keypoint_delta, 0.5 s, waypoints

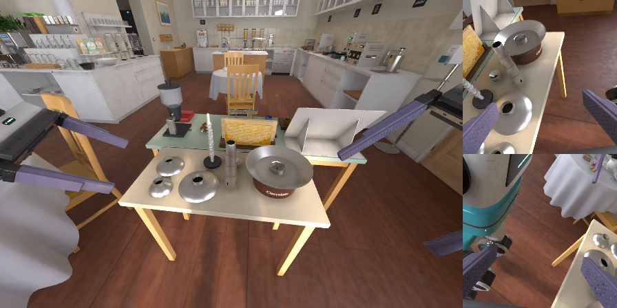R 212 171 138, -73 67 -9, -32 -22 92, 128. L -263 228 263, 70 66 26, 26 11 -96, 128. Base. Head -9 38. Camera 562, 0 61 79, 100 0 0

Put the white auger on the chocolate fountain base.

R500480500 L500480500
